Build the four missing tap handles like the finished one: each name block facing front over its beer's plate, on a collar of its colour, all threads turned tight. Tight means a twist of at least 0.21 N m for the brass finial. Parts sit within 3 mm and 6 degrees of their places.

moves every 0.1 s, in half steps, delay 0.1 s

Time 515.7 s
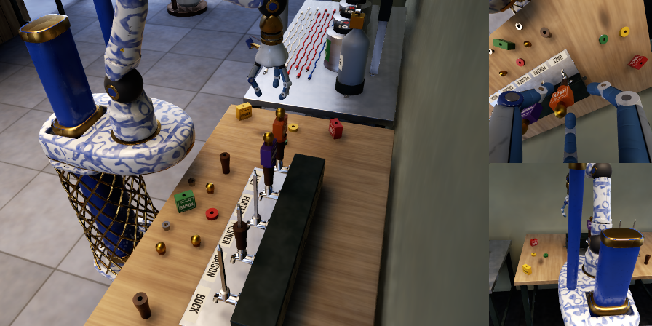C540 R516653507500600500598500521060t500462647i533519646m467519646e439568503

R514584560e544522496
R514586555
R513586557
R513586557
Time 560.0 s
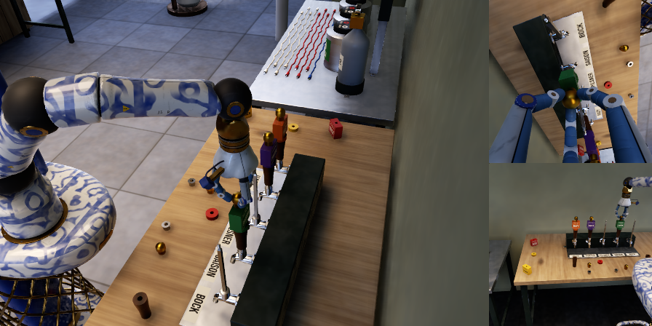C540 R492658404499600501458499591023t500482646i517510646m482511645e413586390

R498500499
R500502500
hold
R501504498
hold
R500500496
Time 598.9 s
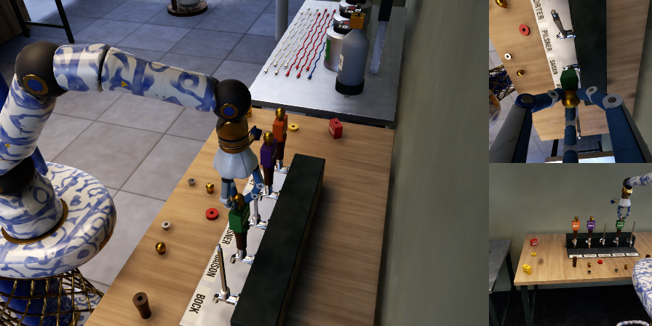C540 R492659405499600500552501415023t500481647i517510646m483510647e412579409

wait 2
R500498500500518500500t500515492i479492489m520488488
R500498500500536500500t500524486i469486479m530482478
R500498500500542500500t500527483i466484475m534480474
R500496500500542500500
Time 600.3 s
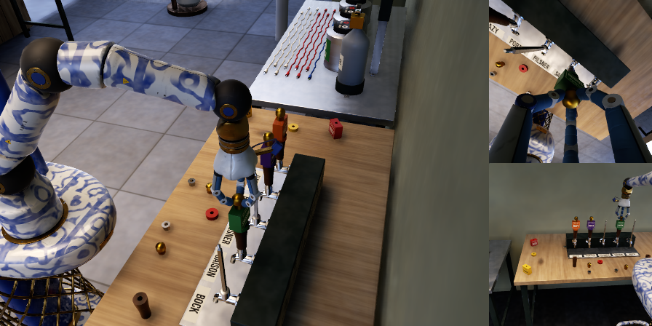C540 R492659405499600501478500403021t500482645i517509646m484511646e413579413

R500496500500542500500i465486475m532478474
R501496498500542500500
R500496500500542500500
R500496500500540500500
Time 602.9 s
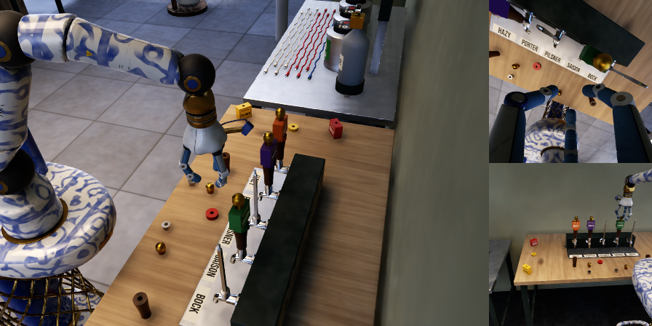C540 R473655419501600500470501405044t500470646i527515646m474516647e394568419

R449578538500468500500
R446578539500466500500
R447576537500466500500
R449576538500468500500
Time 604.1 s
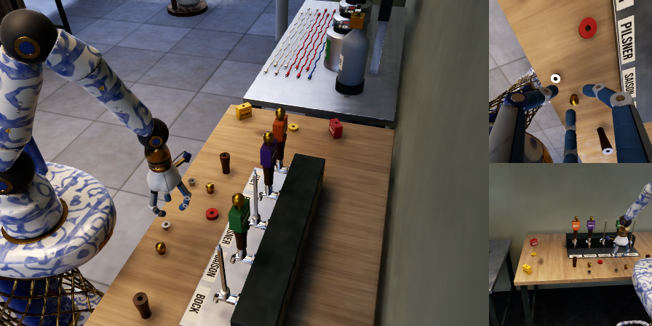C540 R440706443500600500542500409045t500470646i527515647m474516647e402572428

R470542521501482498500
R483522512503490499500
hold
R501500498
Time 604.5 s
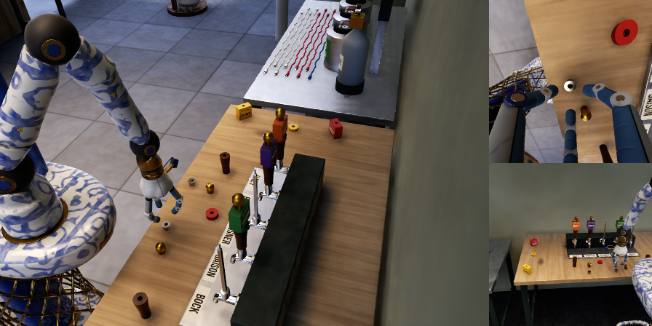C540 R433716448500600500555500417045t500470646i527515647m474516647e407577434

R501500498
hold
hold
R499520497i499500500m500499500
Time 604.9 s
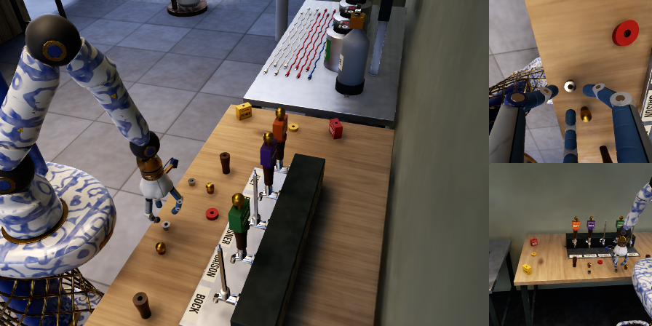C540 R433716448500600501555501417045t500470646i527515647m474516647e408577433

R497540496497500501500t500506498i491495497m508495497
R499552497t500502500i497499500m502499500
R498554499t500505499i493496498m507496498
R498542499t500511496i486492493m514492494
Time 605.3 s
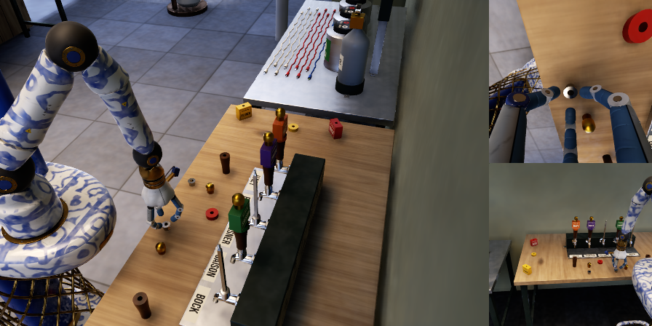C540 R432726448499600500555500417036t500473646i522513646m478513646e416584439

R501526498t500499501i502501501m499501501
R500512500m495503502
Rt500493503i509506504m491505504
R500500500i505503501m495503501
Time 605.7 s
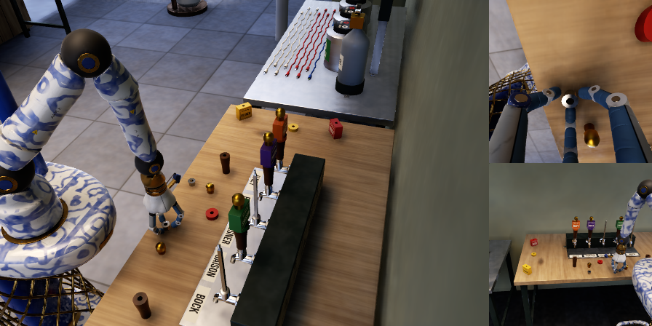C540 R432730448500600500555500417035t500474646i521512646m479512646e418587440

Rt500499500i501501500m498501500
Rt500503500i497498500m503498500
Rt500505500i495498500m504498500
Rt500505500i496498500m504498500
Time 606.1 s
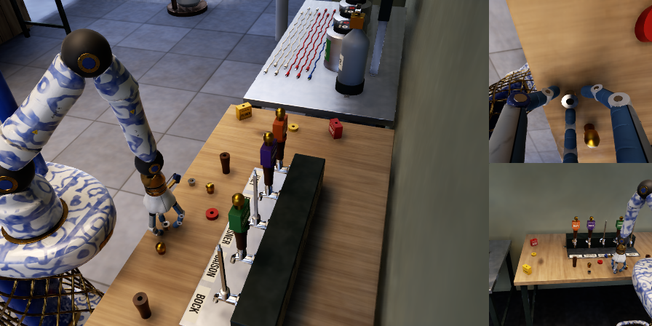C540 R432730448500600500555500417037t500473647i523513647m477513647e418587441

Rt500505500i495497500m504498500
Rt500505500i496497500m504498500
Rt500505500i496497500m504498500
Rt500505500i495497500m504497500
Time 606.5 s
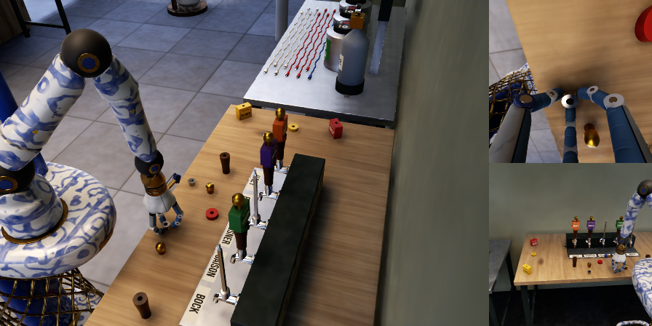C540 R432730448500600500555500417024t500481647i517510647m482511647e418587441

Rt500505500i495497500m504497500
Rt500503500i495497500m504497500
Rt500503499i496498498m503499499
Rt500506497i492496495m507496496
Rt500509495i488493493m511494494
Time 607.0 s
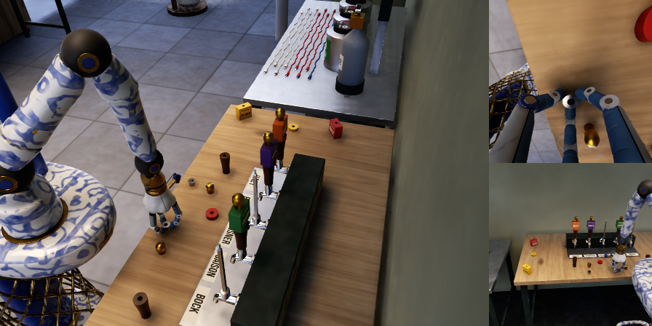C540 R432730448500600500555500417020t500483647i515509648m484509647e418587441

R500496500
R501478498
R503456495500496500500
R509446485500482500500
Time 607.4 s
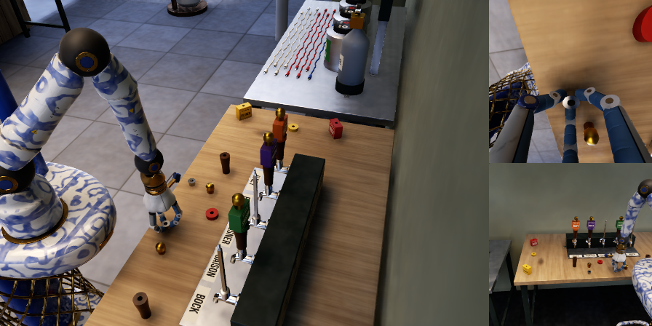C540 R432728447500600500555500417017t500484646i514508647m484509646e417586440

R518448475500470500500
R523454471500466500500
R521460470500464500500e483480441
R521462470500462500500
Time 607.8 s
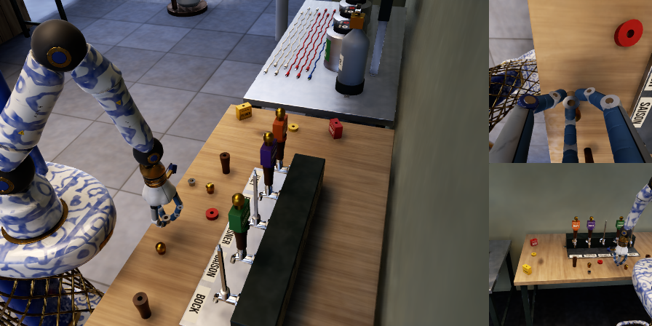C540 R436717443500600500570500429017t500484646i514508647m484509646e410578429

R522464468500464500500
R522464468500464500500
R523464471500464500500
R521464470499464502500
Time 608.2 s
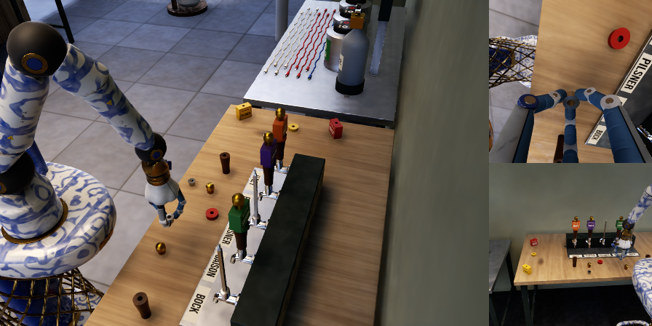C540 R440709436500600500588500452017t500484646i514508647m484509646e406574418

R522462468499464502500
R523462469500464500500t500507497m511495494
R521464470500464500500
R521464470498464499500
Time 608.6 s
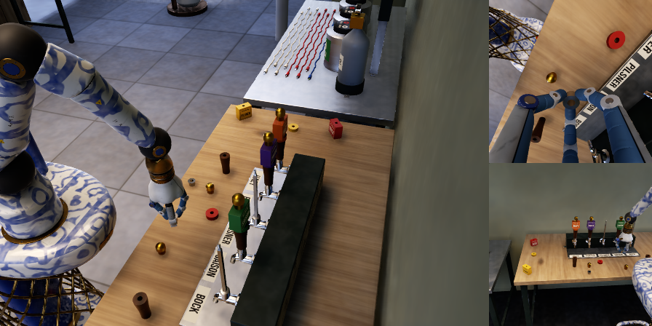C540 R446699428500600500598500481017t500484646i514508647m485509646e400571409

R521464470498464499500
R523464471500462500500
R522464468500462500500
R521464470500464500500
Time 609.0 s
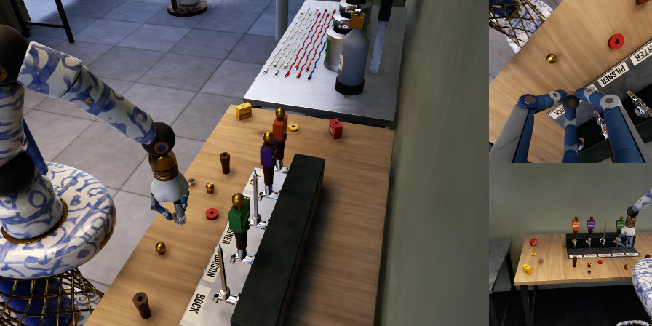C540 R450692423500600500600500506017t500484646i515508647m485509646e397570406

R521462470500464500500
R521464470500464500500
R521464470500464500500
R523464469498464499500
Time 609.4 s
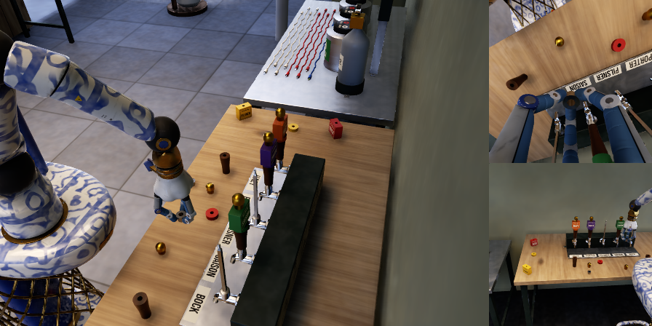C540 R455684416500600500594500534017t500484646i515508647m485509646e393569402

R523464469498464499500
R521464470500464500500
R521464470500462500500
R522464468498464499500
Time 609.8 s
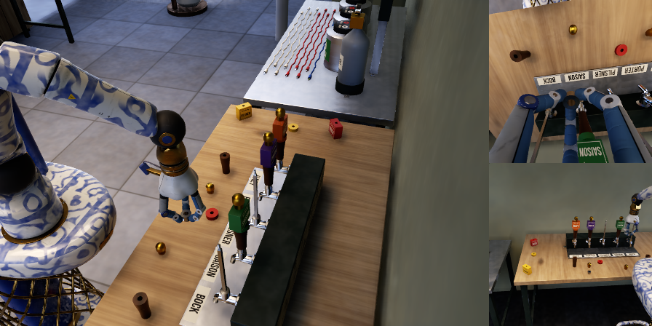C540 R460676409500600500581500559017t500484646i515508647m485509646e392569399

R522464468498464499500e499508478
R523464469500464500500
R524466467500464500500i488494494m509495496
R523468469500464500500
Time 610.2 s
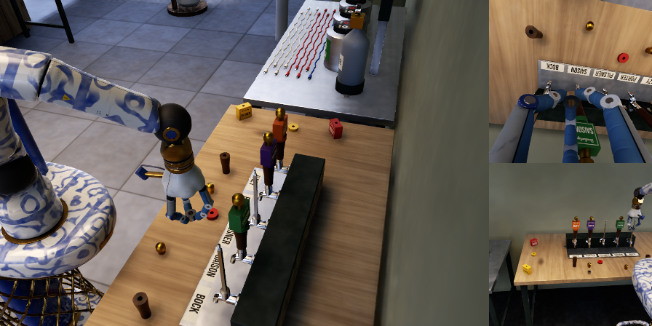C540 R465668402500600500561500579017t500484646i515508647m485509646e391571395

R522470466498464499500
R523470465498464499500
R525470465500464500500
R526472464500464500500
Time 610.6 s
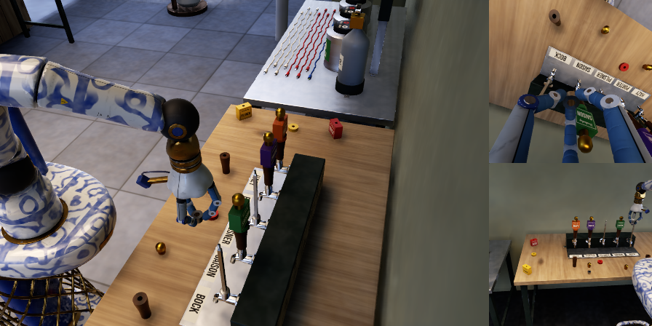C540 R470661394500600500536500593017t500484646i514508647m485509646e393573390

R524474463498464499500
R526476464498464499500
R527480462500464500500
R528488460500464500500
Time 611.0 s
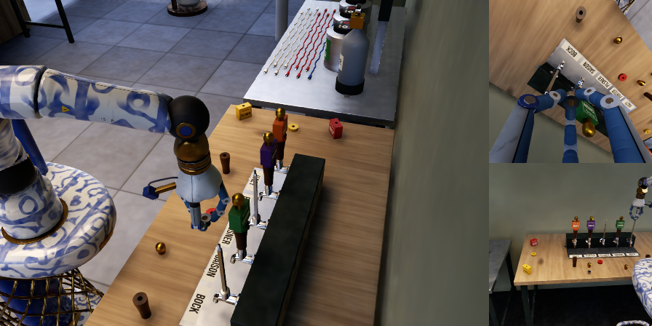C540 R477654385500600500505500600017t500484646i514508647m485509646e397578384

R527492462498466499500
R523496471498474499500
R516498479500482500500
R508498488500490500500
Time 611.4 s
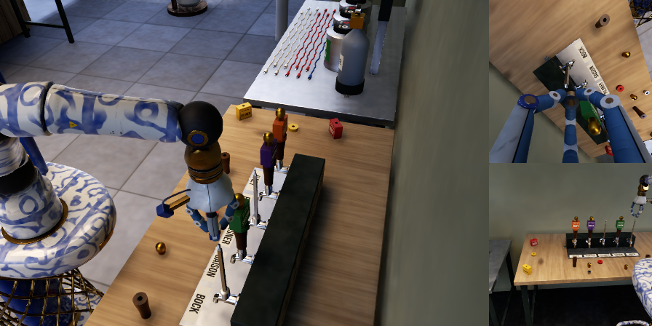C540 R482653378500600500484500599017t500484646i514508647m485509646e401582380

hold
R497500501498500499500
hold
R500498500
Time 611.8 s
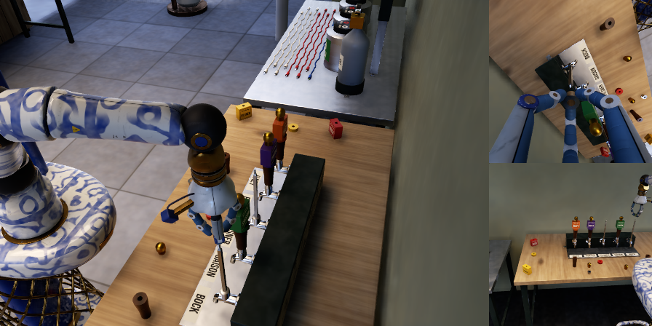C540 R483653377500600500480500598017t500484646i514508647m485509646e402583379

hold
hold
hold
R500514500t500506497i490494494m508496496
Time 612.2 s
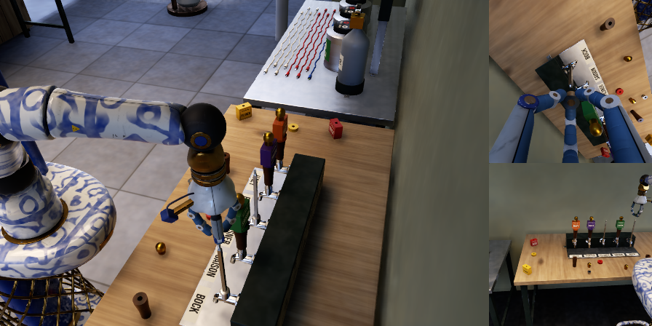C540 R483653377500600500480500598017t500484646i514508647m485509646e401583380

R498530499t500505498i491495495m507497497
R498532499t500504498i492495495
R500528500i493496496m506497497
R500528500m506498498
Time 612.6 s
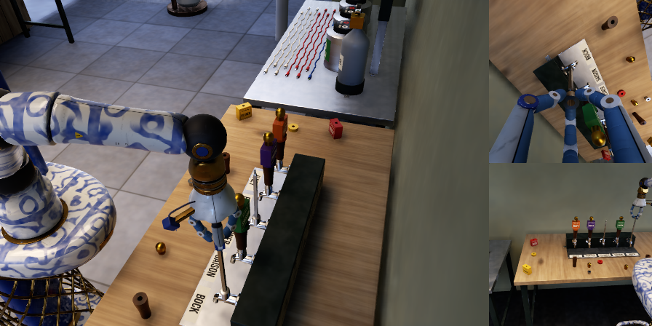C540 R482659377500600500480500598018t500484646i515508646m485509646e402584379

R500526500i493497497m505498498
R500514500t500504499e503496508
Re505486527
Re504480537
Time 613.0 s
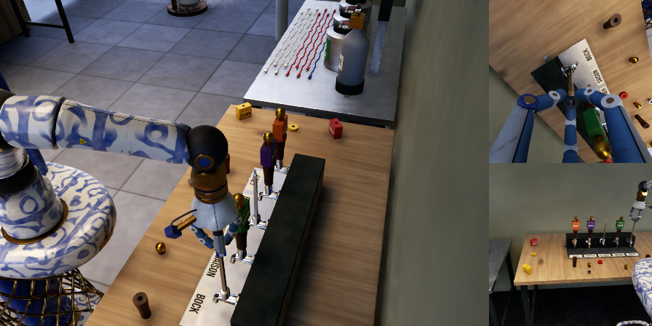C540 R483663377500600500480500598018t500484646i515508646m484509646e403585379

Ri494496497e506482538
Rt500503498i494497497m505498498e507484537
R500506500501500498500t500501499i497499499m502499499
R500514500500500496500t500499500i500501500m499500500e497494512
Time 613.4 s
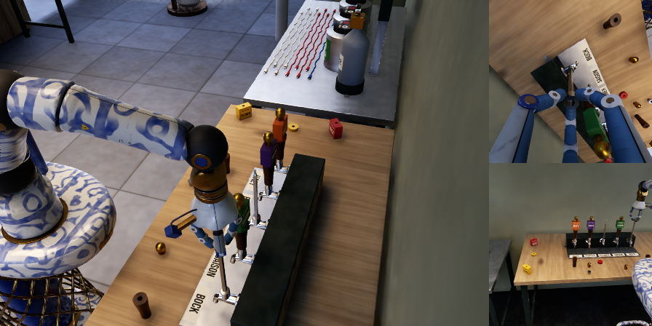C540 R482664377500600500480500598019t500483646i515508646m484509646e404580387

R498522499496500489500i501501500
R497526501492500479500
R496528500489500471500
R495530502488500468500
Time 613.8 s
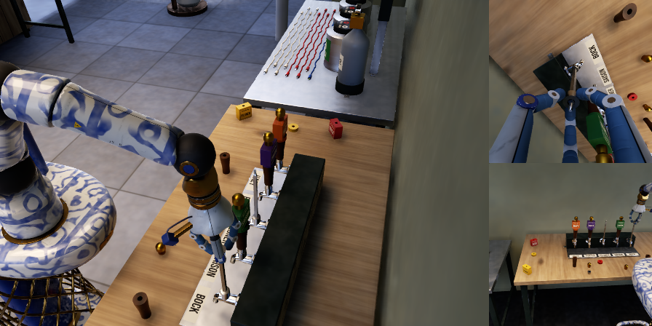C540 R483669377512599496480506598021t500482647i516509647m483509646e401578389

R495532502488500468500
R496534500488500468500i499499500
R496534500489500466500
R497534501489500466500i498499500m501500500
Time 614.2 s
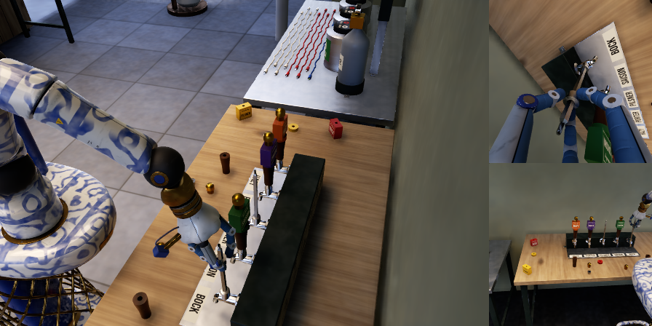C540 R482676377535593488483519597022t500482647i517510647m483510647e394572394

R497540501491500472500i498498499
R499548502493500477500i497498499
R501556503495500487500
R503558504498500495500m502499499
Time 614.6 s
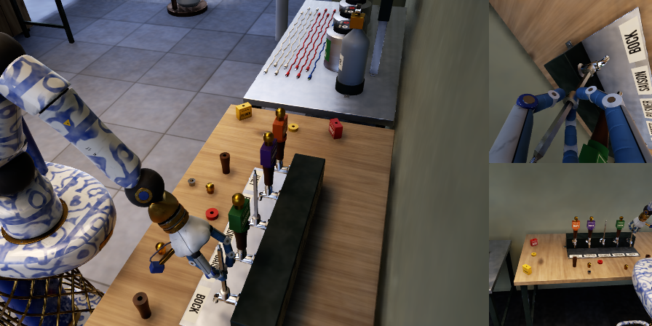C540 R481686377553583483487527595022t500482647i517508647m482510647e397571402

R503556499i496500499
R502550496i496501499
R503540499i496501499m502499499
R503530499i497502499m501500499
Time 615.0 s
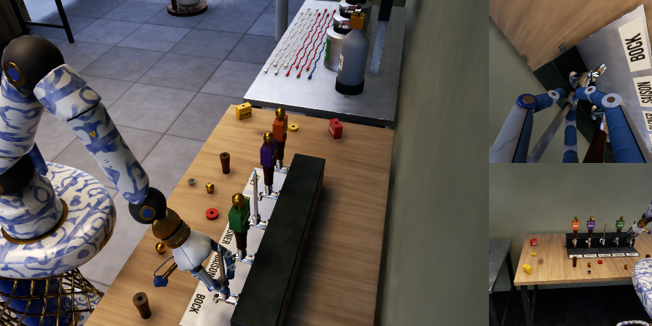C540 R481698377554583483488528595021t500482647i516508646m483510647e408577409

R501518498t500493500i504504500m494503500
R500506500t500490500i509506500m491505500
Ri510505501m492504501
Ri510505501m496502501
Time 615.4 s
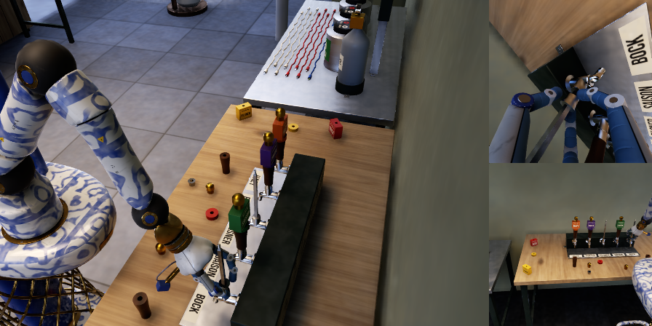C540 R482701377554583483488528595031t500475647i517511645m478513646e412579410

Ri510505502m499500500
Ri511505502
Ri510505503
Ri500500501
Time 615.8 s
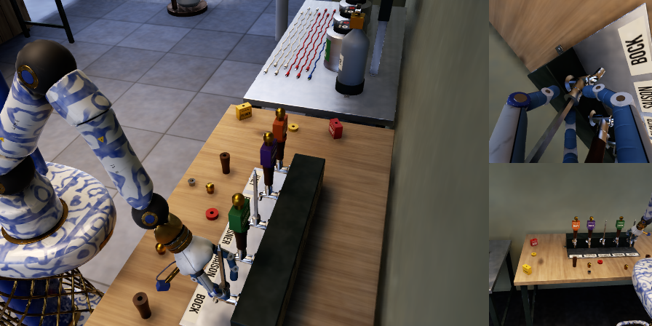C540 R482701377554583483488528595042t500472647i527516646m476514646e412579410

Ri496498500
hold
hold
hold
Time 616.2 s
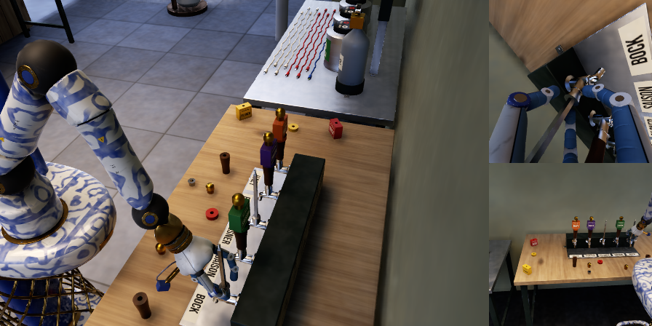C540 R482701377554583483488528595040t500472647i525514647m476514646e412579410

hold
R500500500
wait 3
R497498501t500497500i502501500m497502500
R481488507501500503500t500493500i506503500m493504500
R461478513502500505500
R441468521507500514500
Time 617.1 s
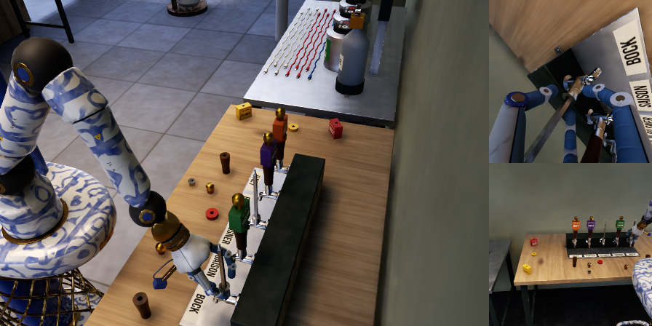C540 R479699378552583483488527595047t500468647i527516647m473516646e411578411

R429464524509500524500
R430468518510500531500e416470430
R437478517511502534500e437486437
R438490515515506534500e459496456
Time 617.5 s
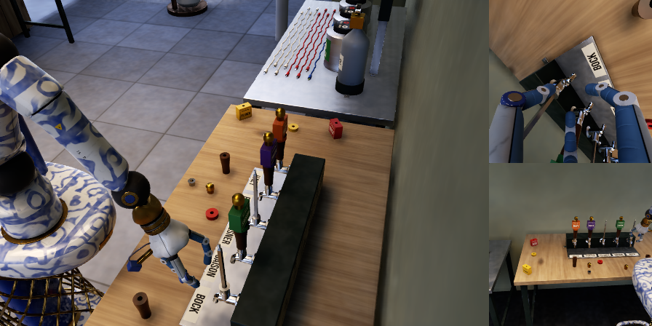C540 R463693383536592488484519597054t500465647i530517647m470518646e394570402

R435500507516514532500e475500473
R436512499516522527500
R439522489515528520500
R441528484511532514500
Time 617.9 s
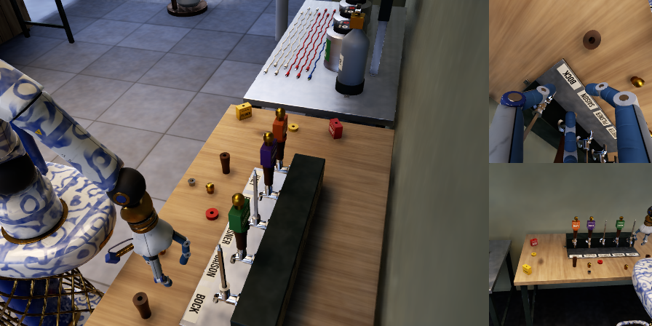C540 R449694384515599495495506600054t500465647i530517647m469518646e388569395

R442530482509534513500
R446530483507534514500
R449530482505532513500
R460522486505524509500
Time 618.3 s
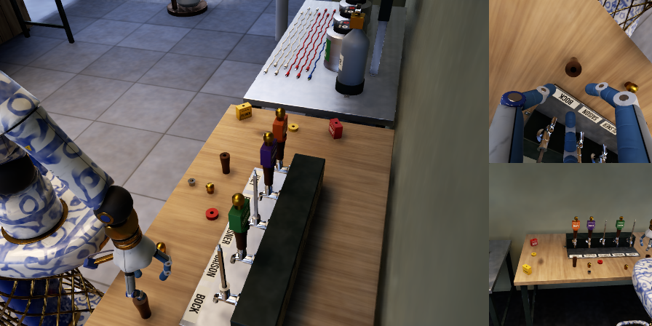C540 R436700380504600499520501598054t500465647i530517647m469518646e388571392

R472516489504518506500
R485508495500510504500
hold
hold
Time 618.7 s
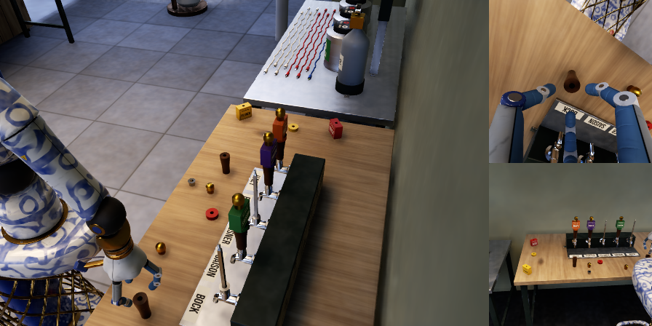C540 R431703378500600500531500595054t500465647i530517647m469518646e389572390

hold
hold
R497518501t500501500i499500500
R494536504t500505499i495497499m505497499
R496546503t500503500i498499500m502499500
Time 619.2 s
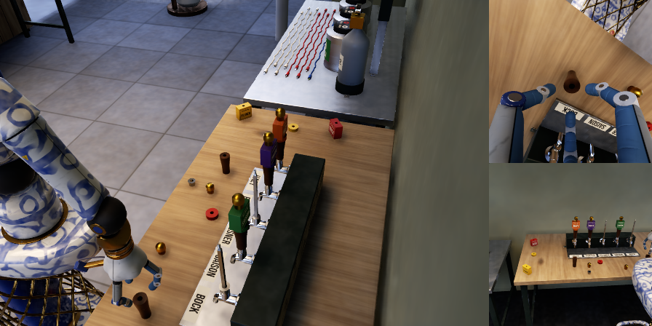C540 R430706378500600500531500595053t500466647i530517647m469518646e392573389

R497548501i498499500m502499500
R498538499
R500524500
R499512502
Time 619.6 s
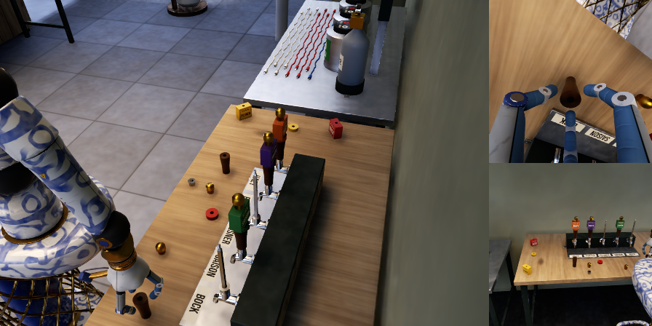C540 R430715379500600500531500595048t500468647i528516646m472516646e398577386

hold
hold
hold
Rt500505500i496498500m504498500
hold
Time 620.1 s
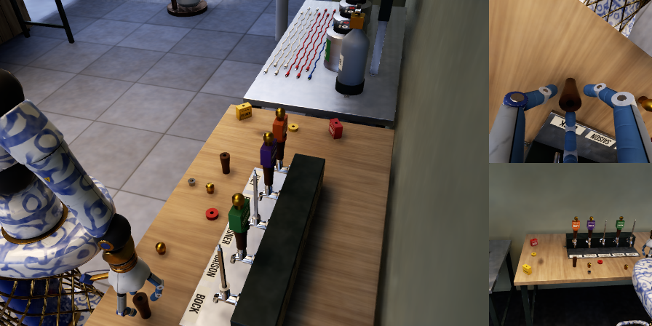C540 R430716379500600500531500595048t500468647i527516646m472516646e399578386

Rt500505500i496498500
Rt500505500i496497500m504498500
Rt500505500i496497500
Rt500505500i496497500m503498500
